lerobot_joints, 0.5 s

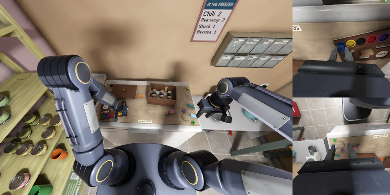R joints -14 -11 -15 121 -24 71 8, 292 -291 263, 0 0 -100, 0 100 0, 38. L joints -20 37 -26 126 -26 5 17, 414 198 51, 26 -3 -97, 12 99 0, 23. Torso joints 582. Base. Head 2 53. Camera 46 2 737, 60 2 -80, 4 -100 0
{"right_j1.pos": -14.2, "right_j2.pos": -11.0, "right_j3.pos": -15.1, "right_j4.pos": 121.2, "right_j5.pos": -24.4, "right_j6.pos": 70.7, "right_j7.pos": 7.9, "right_grip.pos": 35, "left_j1.pos": -20.4, "left_j2.pos": 37.2, "left_j3.pos": -26.4, "left_j4.pos": 126.0, "left_j5.pos": -25.8, "left_j6.pos": 4.8, "left_j7.pos": 16.6, "left_grip.pos": 21, "t1.pos": 582.0, "forward.pos": 0.0, "left.pos": 0.0, "turn_left.pos": 0.0, "pan.pos": 2.1, "tilt.pos": 53.1}

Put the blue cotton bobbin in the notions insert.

{"right_j1.pos": -14.2, "right_j2.pos": -11.1, "right_j3.pos": -15.1, "right_j4.pos": 121.2, "right_j5.pos": -24.4, "right_j6.pos": 70.7, "right_j7.pos": 7.9, "right_grip.pos": 35, "left_j1.pos": -20.0, "left_j2.pos": 39.4, "left_j3.pos": -26.6, "left_j4.pos": 125.8, "left_j5.pos": -25.7, "left_j6.pos": 2.7, "left_j7.pos": 16.7, "left_grip.pos": 18, "t1.pos": 582.0, "forward.pos": 0.0, "left.pos": 0.0, "turn_left.pos": 0.0, "pan.pos": 2.1, "tilt.pos": 53.1}
